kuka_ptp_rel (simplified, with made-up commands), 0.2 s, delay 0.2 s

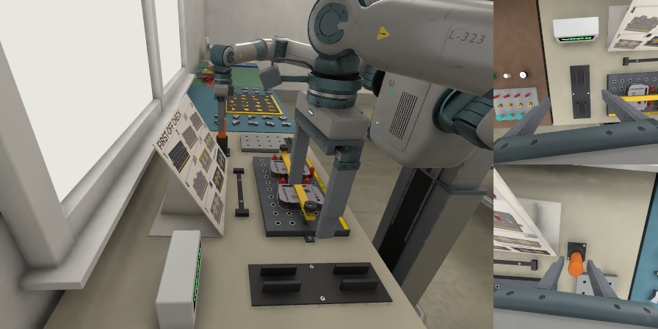R joints 98 43 -97 93 -84 88 54, 650 -267 107, 0 0 -100, -7 -100 0, 56. L joints 125 65 -109 115 108 -96 -126, 499 384 227, 0 0 -100, 9 -100 0, 128. Torso joints 689. Base. Camera 641 722 485, -9 -87 -49, -100 7 6

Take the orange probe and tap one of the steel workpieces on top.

R: PTP_REL {A1 0.02, A2 -0.08, A3 -0.04, A4 -0.08, A5 0.02, A6 0.11, A7 0.01}
R: GRIP(0.0)
